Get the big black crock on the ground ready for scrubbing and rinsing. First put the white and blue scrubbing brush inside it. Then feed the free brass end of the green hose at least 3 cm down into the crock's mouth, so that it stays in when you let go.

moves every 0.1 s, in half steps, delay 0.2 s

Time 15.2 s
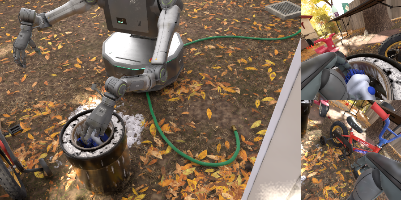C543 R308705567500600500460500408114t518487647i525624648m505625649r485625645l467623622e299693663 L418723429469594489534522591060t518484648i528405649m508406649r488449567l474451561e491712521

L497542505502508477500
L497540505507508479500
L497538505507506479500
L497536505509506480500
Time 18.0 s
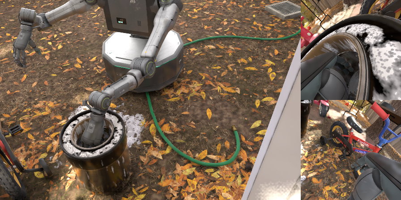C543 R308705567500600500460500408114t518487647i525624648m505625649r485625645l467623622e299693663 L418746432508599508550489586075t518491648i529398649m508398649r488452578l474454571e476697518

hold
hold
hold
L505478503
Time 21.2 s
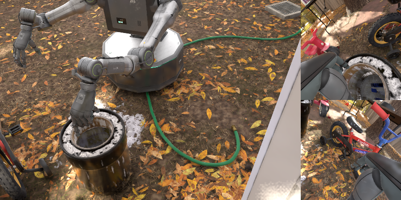C543 R308705567500600500460500408114t518487647i525624648m505625649r485625645l467623622e299693663 L418702432508599508550489586081t518512647i518378648m507448589r488452578l474454571e476677511

L597472484494486475500t500489500i500510500
L619478482495484470500t500489500i500510500
L631484484495480468500t500489500i500510500
L638494487497480468500t500489500i500511500
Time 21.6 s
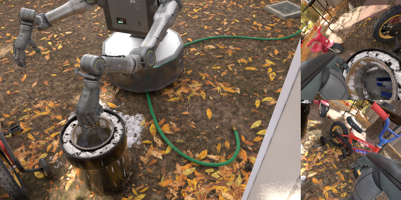C543 R308705567500600500460500408114t518487647i525624648m505625649r485625645l467623622e299693663 L428698430516599506544487589063t518501648i518392649m507448589r488452578l474454571e478677509

L640502491495480470500t500489500i500511500
L641514493495480472500t500489500i500511500
L639524497496480474500t500489500i500505500
L636538500496482476500t500490500i500505500
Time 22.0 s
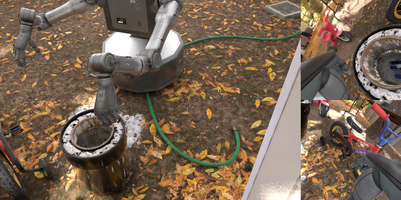C543 R308705567500600500460500408114t518487647i525624648m505625649r485625645l467623622e299692663 L451696427532595506532483593043t518487648i518405649m507448589r488452578l474454571e486680507

L634548502496482478500t500499500
L631558505496484478500t500493499i501513498m500500497r500500498l501500498
L629566505497484480500t499500500i500502500m501500500r500500501l501500500
L623574508497486482500t500498500i500501500m500500501r500500501
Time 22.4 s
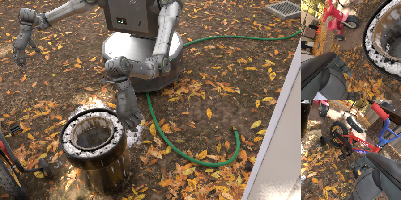C543 R308705567500600500460500408114t518487647i525624648m505625649r485625645l467623622e299693663 L474702426544590507519483597028t518476648i518412649m507448589r488452578l474454571e497689507

L619580509495488485500t501490499i501508499m500500499r500500499l500500499
L615584509496490487500t500499500i499498500m499500501r499500500l500500501
L613588508494490487500
L611592508494490489500r500500501l500500501
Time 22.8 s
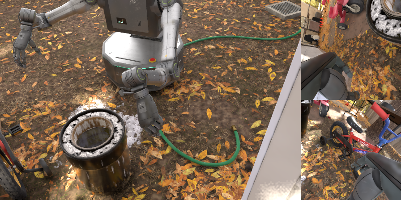C543 R308705567500600500460500408114t518487647i525624648m505625649r485625645l467623622e299693663 L498715427553584509508484598018t518470647i519421648m508448587r488452578l475454570e513704512

L609594510494490489500
L609596512494490491500t500501500
L608596512494490491500
L608596512494490491500
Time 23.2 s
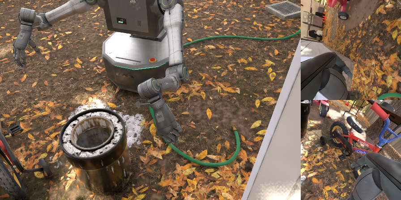C543 R308705567500600500460500408114t518487647i525624648m505625649r485625645l467623622e299693663 L515729428557581510502487599024t518473648i518414649m507448589r488452578l475454571e522712517

L606596513494490491500
L606594515495488493500
L608594514493488493500
L608592516493486493500
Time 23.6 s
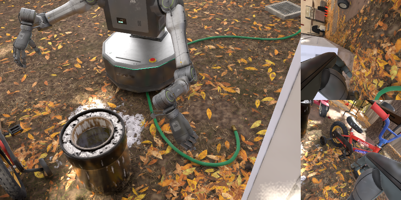C543 R308705567500600500460500408114t518487647i525624648m505625649r485625645l467623622e299693663 L533745430561579511495490599024t518474648i518414649m507448589r488452578l475454571e534720524

L609592518493486493500
L611588520492486491500
L611586522492486491500
L605580521493486493500
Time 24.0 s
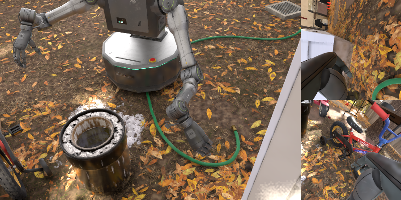C543 R308705567500600500460500408114t518487647i525624648m505625649r485625645l467623622e299693663 L551761432563577513487494599024t518474648i518414649m507448589r488452578l475454571e543725530

L595572521495488493500
L574558516495490495500
L551544514
L528526508
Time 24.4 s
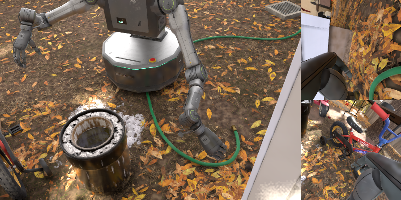C543 R308705567500600500460500408114t518487647i525624648m505625649r485625645l467623622e299693663 L569775435565574516478498598024t518474648i518414649m507448589r488452578l475454571e550728535

L511512504498500498500
hold
hold
hold
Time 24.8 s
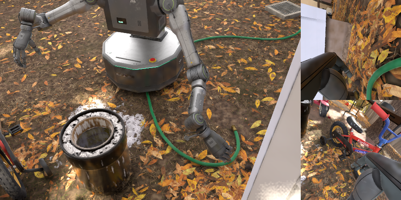C543 R308705567500600500460500408114t518487647i525624648m505625649r485625645l467623622e299693663 L576781437566573517476500597024t518474648i518414649m507448589r488452578l475454571e551729537

hold
L500498500
L500506500500498500500
L500524500
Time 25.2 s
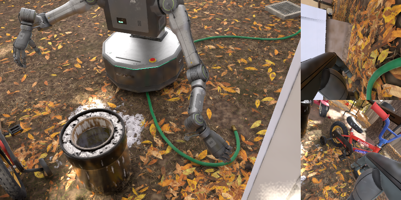C543 R308705567500600500460500408114t518487647i525624648m505625649r485625645l467623622e299693663 L576781437566573516476500597024t518474648i518414649m507448589r488452578l475454571e551729537

L500544500
L500562500
L500568500
L500566500
